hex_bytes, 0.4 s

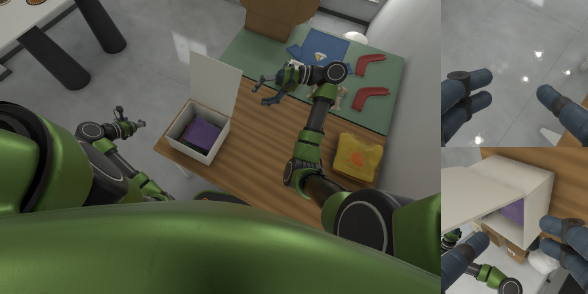R 157 559 430, -72 69 -8, 68 67 -32, 45, tips 0 -32 146, 12 31 147, -12 31 147. L -395 686 385, -18 73 66, 98 17 7, 40, tips 0 29 146, 12 -28 146, -12 -28 147. Base. Camera 821, 0 93 36, 100 0 0

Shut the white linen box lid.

90C6B57CF9CA70278CA3D800800800800800800800800800800800800800800800AEB800800800800800800800800800800800800
